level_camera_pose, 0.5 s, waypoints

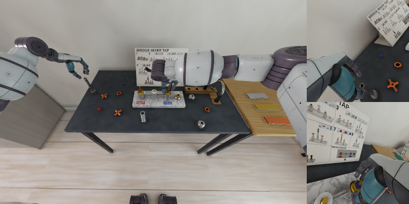R 105 516 518, 2 100 -1, 74 -1 68, 45, tips 21 25 153, 34 91 154, 9 91 154. L -491 433 590, 0 100 0, -38 0 -93, 34, tips 21 -31 153, 34 -85 155, 9 -85 154. Base. Head 1 52. Camera 1408, 0 78 62, 100 0 0
R526629380502600499574499568045t500500500i500500500m500500500 L377608397500600500462500407034t500500500i500500500m500500500 B500500500 E500500

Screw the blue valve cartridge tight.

R526629379501600500482500598045t500499500 Li500501500m500501500
